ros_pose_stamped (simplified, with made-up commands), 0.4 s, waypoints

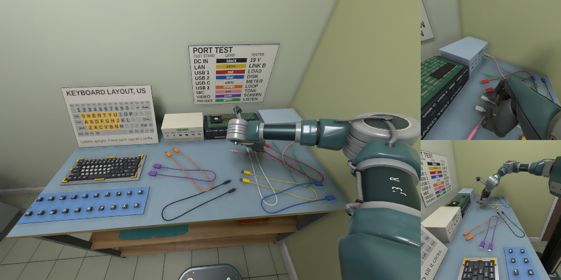R 579 -229 75, 41 1 -91, 0 -100 -1, 11, tips 18 29 106, 18 65 108, 6 43 74, -10 41 66, -21 39 59. Base. Head -4 45. Camera 135 -9 565, 70 -5 -71, -7 -100 0
pose: {position: {x: 0.5789, y: -0.2289, z: 0.0753}, orientation: {x: -0.977, y: 0.001, z: -0.212, w: 0.003}}
gripper: {position: 0.0107}
thumb: {thumb_x: 0.0179, thumb_y: 0.0288, thumb_z: 0.1059}
index: {index_x: 0.0178, index_y: 0.0654, index_z: 0.1077}
middle: {middle_x: 0.0065, middle_y: 0.0434, middle_z: 0.0742}
ring: {ring_x: -0.0098, ring_y: 0.0406, ring_z: 0.0659}
little: {little_x: -0.0211, little_y: 0.0395, little_z: 0.0591}
base: {forward: 0.0000, left: 0.0000, turn_left: 0.000}
head: {pan: -0.071, tilt: 0.786}

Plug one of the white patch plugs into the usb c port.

pose: {position: {x: 0.5765, y: -0.2196, z: 0.0644}, orientation: {x: -0.978, y: 0.001, z: -0.209, w: 0.004}}
gripper: {position: 0.0105}
thumb: {thumb_x: 0.0179, thumb_y: 0.0286, thumb_z: 0.1059}
index: {index_x: 0.0178, index_y: 0.0655, index_z: 0.1077}
middle: {middle_x: 0.0061, middle_y: 0.0437, middle_z: 0.0742}
ring: {ring_x: -0.0098, ring_y: 0.0406, ring_z: 0.0660}
little: {little_x: -0.0216, little_y: 0.0395, little_z: 0.0584}
base: {forward: -0.0001, left: 0.0000, turn_left: 0.000}
